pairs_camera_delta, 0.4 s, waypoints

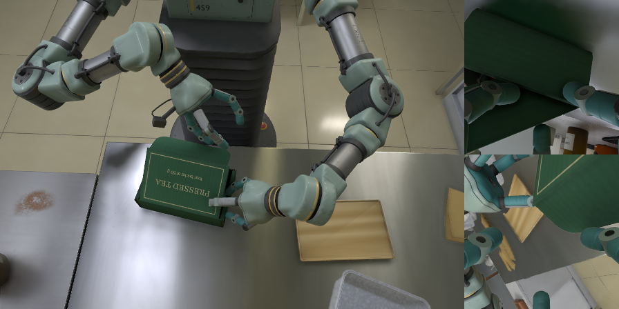R -20 -46 703, 59 71 39, 0 -48 88, 80, tips 0 -48 147, 41 24 147, -42 24 147. L -16 115 735, -66 14 74, 37 92 16, 46, tips 0 31 147, 26 -17 146, -27 -15 147. Base. Camera 789, 2 -45 -89

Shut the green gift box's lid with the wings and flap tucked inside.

R: position x=+2 y=+25 z=+21 rotation rx=-0.1 ry=+0.2 rz=-0.1 grip=+1 thumb thumb_x=+0 thumb_y=+0 thumb_z=+0 index index_x=+0 index_y=+0 index_z=+0 middle middle_x=+0 middle_y=+0 middle_z=+0 | L: position x=-1 y=+1 z=+7 rotation rx=-0.4 ry=+0.6 rz=+0.1 grip=-16 index index_x=+5 index_y=+7 index_z=+1 middle middle_x=+14 middle_y=-2 middle_z=-4 | base forward=+0 left=+0 turn_left=+0.0
